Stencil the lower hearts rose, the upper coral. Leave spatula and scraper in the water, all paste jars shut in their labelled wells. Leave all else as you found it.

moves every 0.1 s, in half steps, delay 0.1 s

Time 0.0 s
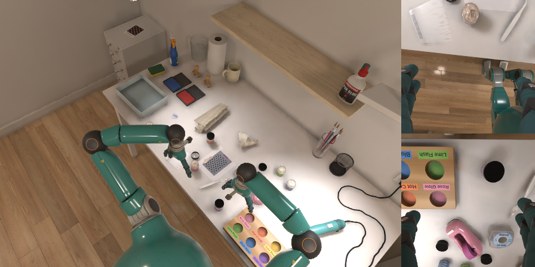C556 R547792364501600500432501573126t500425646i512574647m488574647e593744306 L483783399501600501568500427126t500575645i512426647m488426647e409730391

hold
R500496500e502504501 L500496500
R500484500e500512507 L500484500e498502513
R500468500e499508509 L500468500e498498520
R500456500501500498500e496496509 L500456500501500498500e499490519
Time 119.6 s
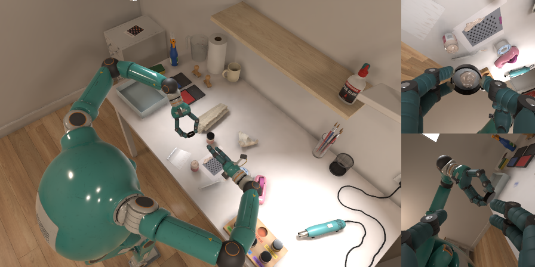C556 R518762407436500577538587532057t500463645i512537647m488537647e530739294 L495775439544570444590463524033t500524645i512474646m488474646e403736497

R458500551 L475462515434496452500e402602508
R457502553 L477464516435496453500e423606496
R453502558 L483470515445496460500
R450500563 L488476511458496469500
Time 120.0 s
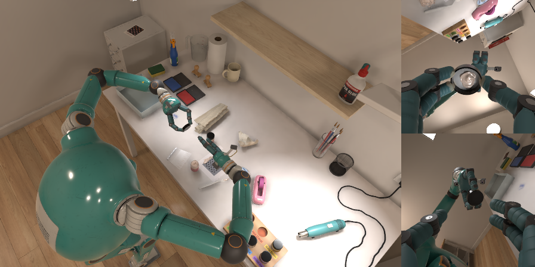C556 R509763418436500577538587532057t500463645i512537647m488537647e533741301 L489766442562520424573450547033t500524645i512474646m488474646e381755500

R453500558 L493488507475498480500
R460500548
R475500529 L500500500497500498500
R490500510
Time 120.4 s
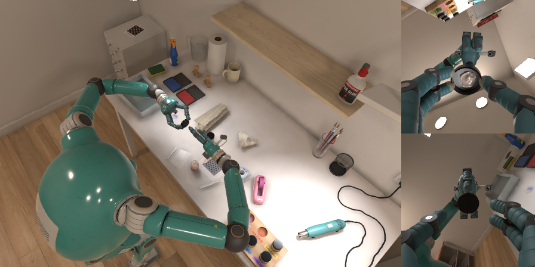C556 R499763430436500576538587532057t500463645i512537647m488537647e536746310 L488762443564501423566450555033t500524645i512474646m488474646e377768497

hold
hold
R485500511
R470502523e504504522
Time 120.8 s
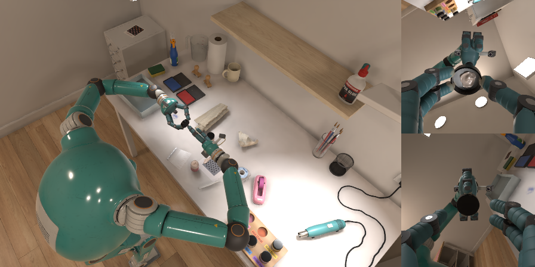C556 R498763431436500577538587532057t500463645i512537647m488537647e536747312 L488762443564500423566450555033t500524645i512474646m488474646e377769497

R466502528e505504528
R469502527
R474502524
R480498518 Lt500480493i500517494
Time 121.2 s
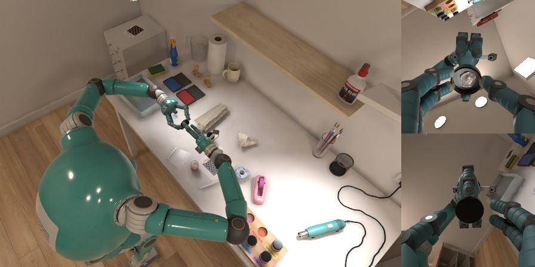C556 R491763436436500577538587532057t500463645i512537647m488537647e537748317 L488763443564500423566450555033t500524645i512474646m488474646e377769497

R490500510
hold
hold
hold
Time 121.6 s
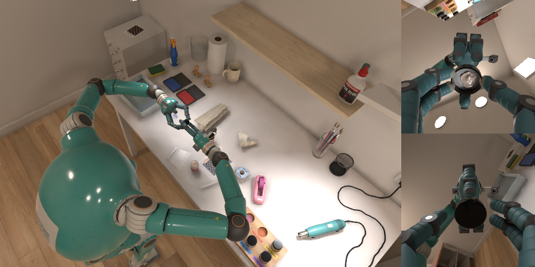C556 R489763438436500577538587532057t500463645i512537647m488537647e537749320 L488763443564500423566450555033t500525645i512475646m488474646e377769497

Rt500505500i500495500m500495500
hold
Rt500505500i500495500m500495500
Rt500505500i500495500m500495500
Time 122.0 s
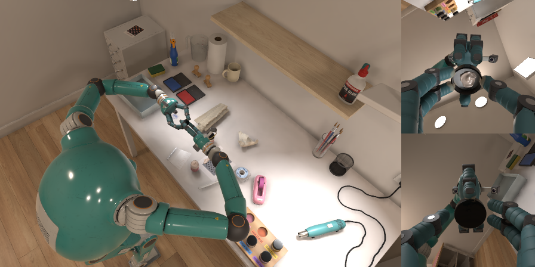C556 R489763438436500577538587532049t500467645i512533647m488533647e537749320 L488763443564500423566450555033t500525645i512475646m488474646e377769497

Rt500505500i500495500m500495500
Rt500505500i500495500m500495500
Rt500505500i500494500m500495500
Rt500505500i500499500m500495500
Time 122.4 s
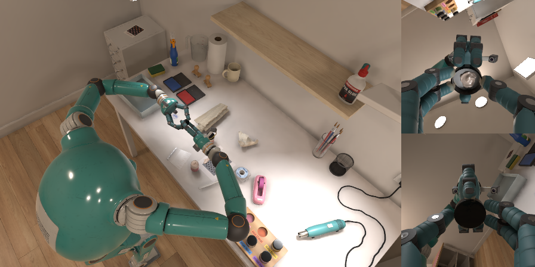C556 R489763438436500577538587532040t500472645i512529647m488528647e537749320 L488762443564500423566450555033t500525645i512475646m488474646e377769497

Rt500501500i500498500m500499500
Rt500512496i500489497m500490497
Rt500524490i500479493m500481493
Rt500532485i500473490m500474491
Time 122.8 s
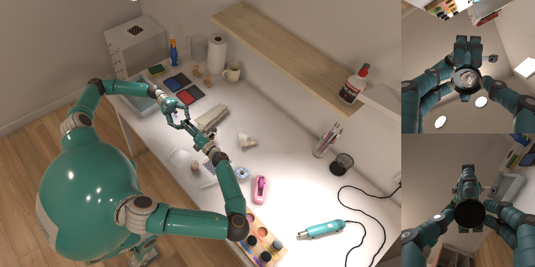C556 R489763438436500577538587532035t500475645i512527647m488526646e537749320 L488762443564500423566450555033t500525645i512475646m488474646e377769497

hold
hold
R500500500m500474491 Lt500489497i500508498m500509498
Lt500499500i500501500m500501500
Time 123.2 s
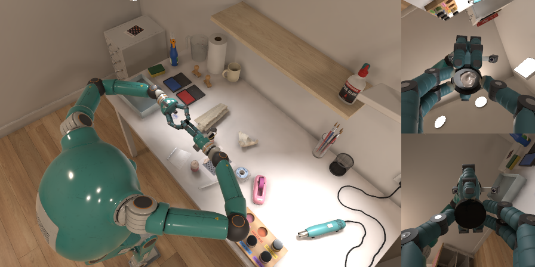C556 R489763438436500577538587532033t500476644i512527646m488526646e537749320 L488762443564500423567450556033t500525645i512475646m488474646e377769497

Lt500501500i500499500m500499500
Lt500502500i500498500m500497500
Lt500503500i500497500m500496500
Lt500508500i500492500m500492500
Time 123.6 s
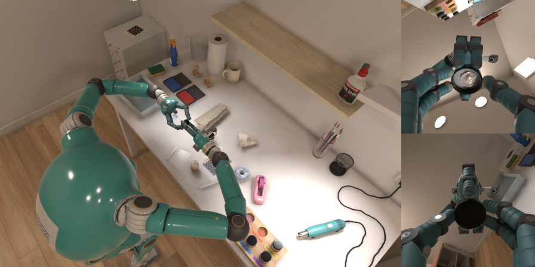C556 R489763438436500577538587532033t500476644i512526646m488526646e537749320 L488763443564500423566450556039t500528645i512472646m488472647e377769497

Lt500511500i500490500m500491500
hold
hold
hold
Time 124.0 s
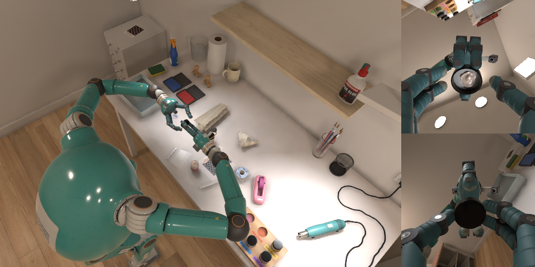C556 R489763438436500577538587532033t500476644i512526646m488526646e537749320 L488763443564500423566450555056t500537646i512464646m488464647e377769497

L489500512
L471500536
R508500491 L455500554486500517500
R524498475 L447500563461500546500
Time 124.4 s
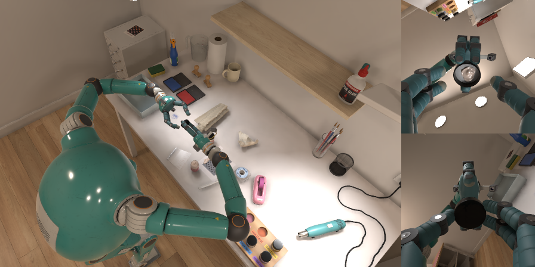C556 R489763438436500577538587532033t500476644i512526646m488526646e537749320 L484763448564500423567452556059t500539645i512462646m488462647e373768497

R545500456498500496500 L447500563442500570500
R561506435493500493500e489456442 L452500556432500582500
R552522434476498481500 L459500549432500582500
R524540451458498466500 L464500546435500577500
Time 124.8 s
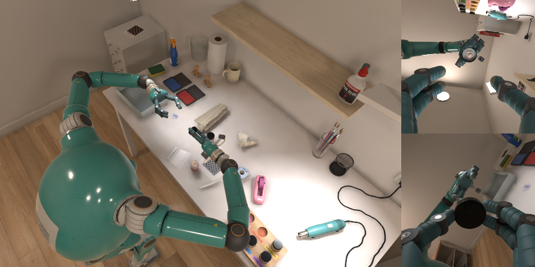C556 R500764427436507577542586528033t500476644i512526646m488526646e536744311 L473762461564500424575518563060t500539645i512462646m488462647e362758497

R503554468446500455500 L465502544439500572500
R494556477442500453500 L468502539446500565500
R491556477442500453500e489408541 L470500533452502559500
R489560478441500452500e485400567 L475500529458502551500
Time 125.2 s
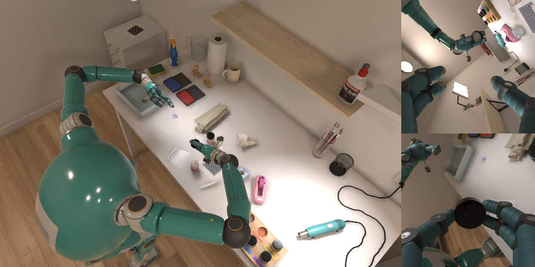C556 R501777420446555564569573496033t500476644i512526646m488526646e533725309 L466763470565500424550576542060t500539645i512462646m488462647e357749497

R489566478437500447500e476392602 L481500524467500541500
R489568478432500444500 L486502517476500527500
R489566478434500445500e459420644 L492502509488500514500
R491558482444500452500e455450639
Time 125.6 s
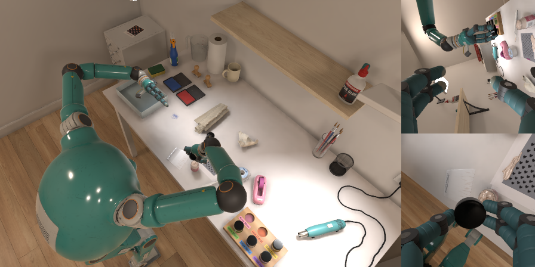C556 R499792413476593527590532471033t500476644i512526646m488526646e528704329 L462763474564500423527594522060t500539645i512462646m488462647e355745497

R495546487457502463500e467482608
R497528491473502476500e481502570
R498512496488500489500e493506532
R498504499
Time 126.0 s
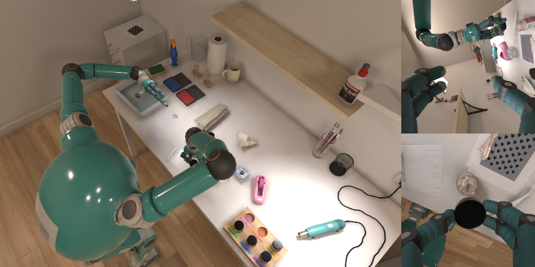C556 R499801410500600501594500466033t500476644i512526646m488526646e522698352 L462762474564500423526594522060t500539645i512462646m488462647e355745497

R498502499500500500500
hold
hold
hold
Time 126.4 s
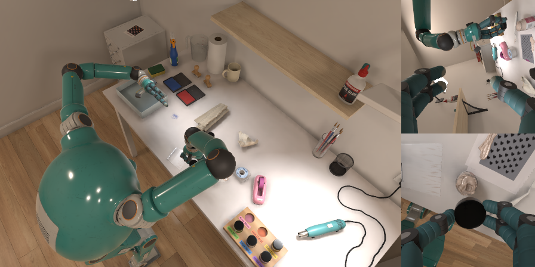C556 R499801410500600500594500466033t500476644i512526646m488526646e521698354 L462763474564500423526594522060t500539645i512462646m488462647e355745497

R504518512513500495500
R506536523527500489500e507512505
R502540521527500489500e515526503
R501536516522500493500
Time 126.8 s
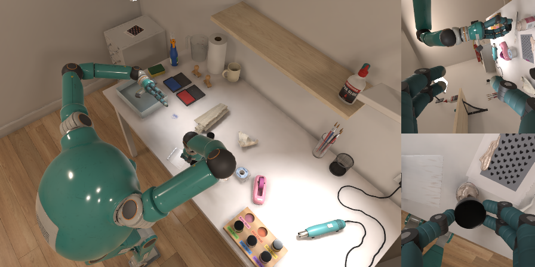C556 R499805413504599510594499466033t500476644i512526646m488526646e522699354 L462763474564500423526594522060t500539645i512462646m488462647e355745497

R502526511
R502514508
R502508508
R503504509496500502500
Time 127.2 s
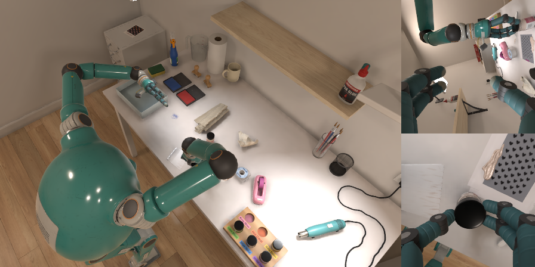C556 R500811416507598519594500466033t500476644i512526646m488526646e524704356 L462763474564500423526594522060t500539645i512462646m488462647e355745497

R504502508485500504500
R504504505475500507500
R502506504476500510500
R501506503480500508500
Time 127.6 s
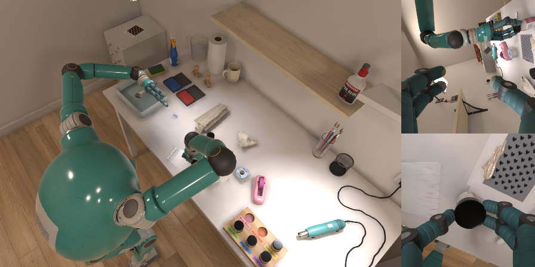C556 R500812417504599509594499466033t500476644i512526646m488526646e523706359 L462763474564500423526594522060t500539645i512462646m488462647e355745497

R501508503489500505500
R500510500
R498508499
hold
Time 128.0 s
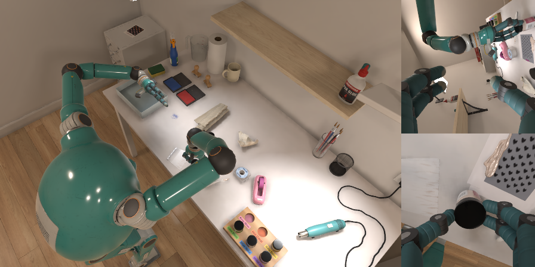C556 R500813417500600500594500466033t500476644i512526646m488525646e523709362 L462763474564500423526594522060t500539645i512462646m488462647e355744497

R501506498 L502500501
R501506498
R501502498
R501480498
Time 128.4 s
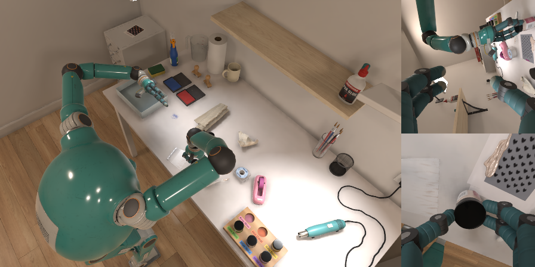C556 R500813417500600500594500466033t500476644i512526646m488525646e523709362 L462763474564500423526594522060t500539645i512462646m488462647e355745497

R500452500e494470481
R499416502503500502500e493452461
R499394502510500510500e501454435
R500390510532500527500e526484392
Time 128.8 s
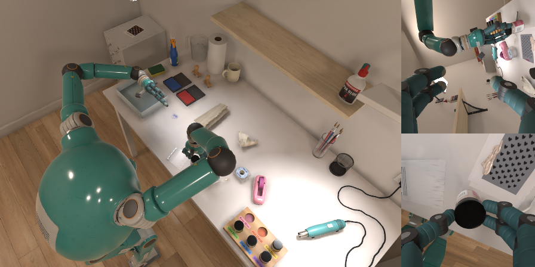C556 R500800418499600502594502466033t500476644i512526646m488525646e522703358 L462762474564500423526594522060t500539645i512462646m488462647e355745497

R500400517553500546500e546528359
R500418522567500558500e550566350
R500436524575500561500e541592370 L502500497
R501450523569500555500 L512500486
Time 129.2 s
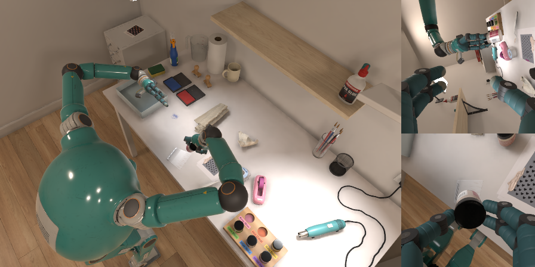C556 R499781422470589535588540473033t500476644i512526646m488525646e530707331 L462763474564500423526594522060t500539645i512462646m488462647e355745497

R502460521559502548500 L523500474
R500466522554502545500e516590455 L527500468
R498468520551500542500 L533500459
R498470520551500542500 L541500451
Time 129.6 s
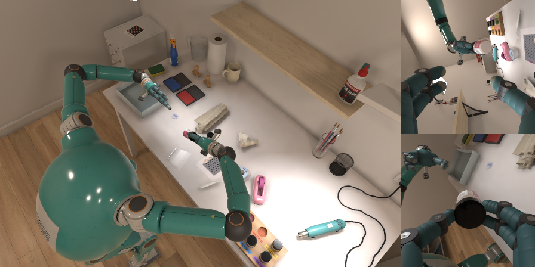C556 R498770428442542569562579504033t500476644i512526646m488525646e535727314 L467763468564500423526594522060t500539645i512462646m488462647e357746497

R498470518547500537500 L548498444e536512508
R497478515537500530500 L553502437
R496486509525500520500 L549500439
R499496504510500510500 L540500450
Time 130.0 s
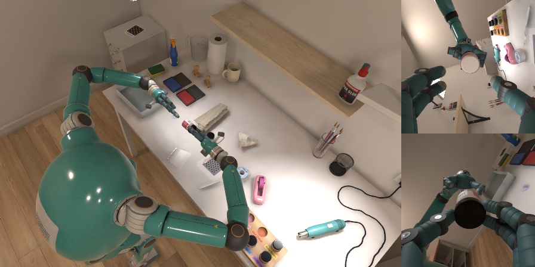C556 R497763432436504577540587530033t500476644i512526646m488525646e536748312 L477763456564500423526594522060t500539645i512462646m488462647e365750499

L528498466
L513500485
R497500501
hold
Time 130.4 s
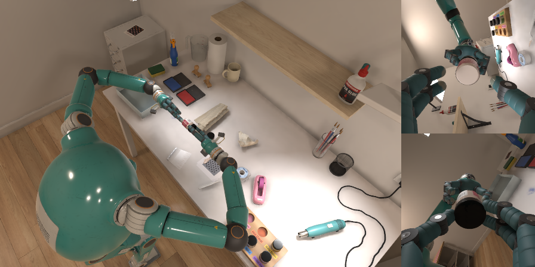C556 R498762432436500577538587532033t500476644i512526646m488525646e536752312 L482763450564500423526594522060t500539645i512462646m488462647e371753500

hold
hold
L512498489
L526498476
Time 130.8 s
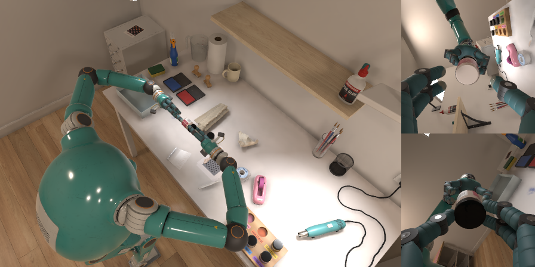C556 R497762432436500577538587532033t500476644i512526646m488525646e536752312 L483763449564500424526594522060t500539645i512462646m488462647e371753500

L536498469
L538498466
L534498468
L527500475
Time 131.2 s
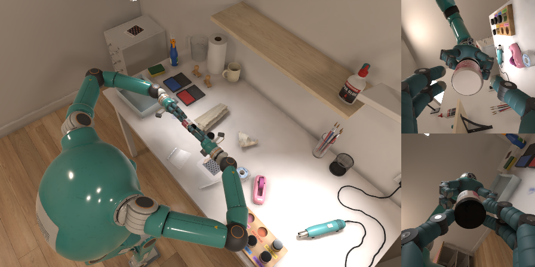C556 R497762432436500577538587532033t500476644i512526646m488525646e536752312 L490762443564500423526594522060t500539645i512462646m488462647e379755500

R500500500 L515500486
hold
hold
hold
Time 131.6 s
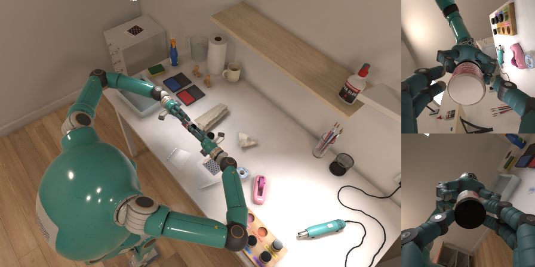C556 R497762432436500577538587532033t500476644i512526646m488525646e536752312 L493762440564500423526594522060t500539645i512462646m488462647e383756500

Lt500496500i500504500m500504500
Lt500495500i500505500m500505500
Lt500495500m500505500
Lt500495500i500505500m500505500
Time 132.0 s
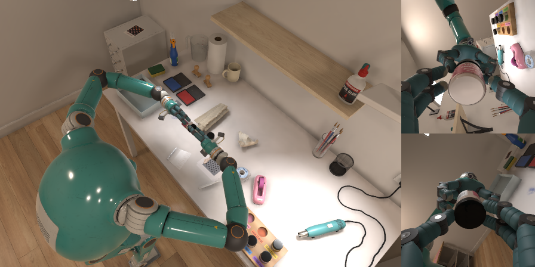C556 R497762432436500577538587532033t500476644i512526646m488525646e536752312 L493762440564500424526594522053t500535646i512466646m488466647e383756500

Lt500495500i500505500m500505500
Lt500495500m500505500
Lt500495500i500504500m500505500
Lt500495500i500504500m500505500
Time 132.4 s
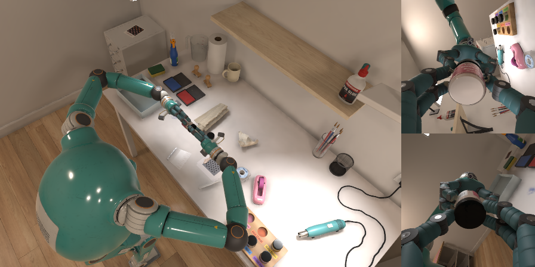C556 R497763432436500577538587532033t500476644i512526646m488525646e536752312 L493762440564500424526594522042t500530646i512471646m488471647e383756500

Lt500495500i500504500m500505500
Lt500495500i500504500m500505500
Lt500500499i500504501m500505500
Lt500499499i500500501m500501499
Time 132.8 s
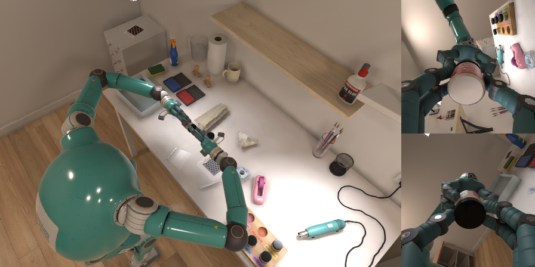C556 R497762432436500577538587532033t500476644i512526646m488525646e536752312 L493762440564500424526594522034t500526646i512474646m488476647e383756500

Lt500486496i500508498m500509497
Lt500474490i500517494m500518494
Lt500467484i500525490m500524490
Lt500469485
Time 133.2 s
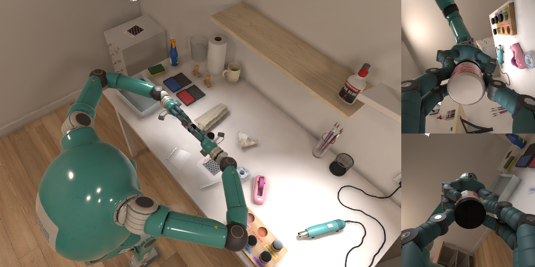C556 R497762432436500577538587532033t500476644i512526646m488525646e536752312 L493762440564500424526594522030t500524645i512475647m488478646e383756500

Lt500469485i500526490m500524491
hold
hold
Lt500484494i500513496m500512496
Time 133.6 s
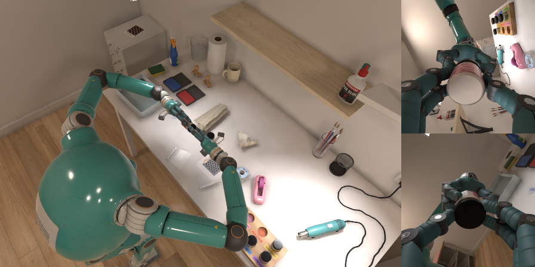C556 R497762432436500576538587532033t500476644i512526646m488525646e536752312 L493762440564500424526594522028t500523645i512476646m488479646e383756500

Rt500529487i500474491m500474490 Lt500499500i500501500m500501500
Lt500501500i500499500m500499500
Lt500502500i500497500m500497500
L500500500t500502500i500496500m500496500
